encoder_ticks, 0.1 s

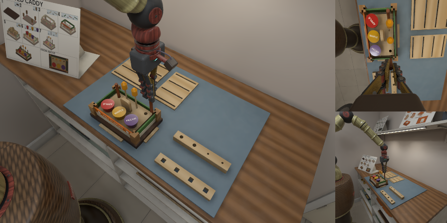R joints -11 6 33 96 -1 44 -103, 547 96 190, 1 -1 -100, 91 41 0, 9. Torso joints 312. Base. Camera 358 -326 695, 32 52 -79, 87 -49 3
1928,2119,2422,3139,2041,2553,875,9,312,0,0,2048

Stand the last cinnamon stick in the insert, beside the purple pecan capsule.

1900,2120,2427,3145,2047,2548,898,0,312,0,0,2048
